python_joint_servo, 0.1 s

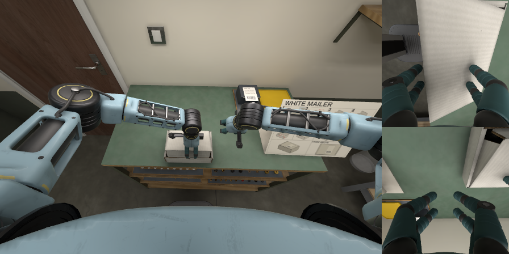R joints 72 55 -98 121 46 -70 -12, 454 -180 1026, 38 -1 -93, 2 100 0, 29, tips 18 -23 131, 19 23 131, -19 23 131, -19 -23 131. L joints 79 13 -113 93 74 -66 -94, 396 -3 959, 4 0 -100, 100 -1 4, 85, tips 19 52 131, 19 -50 131, -19 -50 131, -19 50 131. Torso joints 887. Base. Head 0 58. Camera 124 -1 1572, 53 0 -85, 0 -100 0
right.servo_j([1.253, 0.954, -1.713, 2.112, 0.805, -1.221, -0.217])
right.gripper.move(0.029)
right.move_thumb(0.018, -0.023, 0.131)
right.move_index(0.019, 0.023, 0.131)
right.move_middle(-0.019, 0.023, 0.131)
right.move_ring(-0.019, -0.023, 0.131)
left.servo_j([1.372, 0.220, -1.965, 1.624, 1.288, -1.148, -1.639])
left.gripper.move(0.085)
left.move_thumb(0.019, 0.052, 0.131)
left.move_index(0.019, -0.050, 0.131)
left.move_middle(-0.019, -0.050, 0.131)
left.move_ring(-0.019, 0.050, 0.131)
torso.move(0.887)
base.move(0.000, 0.000, 0.000)
head.move(0.001, 1.013)

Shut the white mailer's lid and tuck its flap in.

right.servo_j([1.253, 0.956, -1.714, 2.116, 0.803, -1.222, -0.215])
right.move_middle(-0.019, 0.023, 0.132)
left.servo_j([1.364, 0.221, -1.966, 1.627, 1.295, -1.149, -1.640])
left.gripper.move(0.088)
left.move_thumb(0.019, 0.051, 0.131)
left.move_index(0.019, -0.052, 0.131)
left.move_middle(-0.019, -0.053, 0.131)
left.move_ring(-0.019, 0.058, 0.130)
head.move(0.002, 1.013)
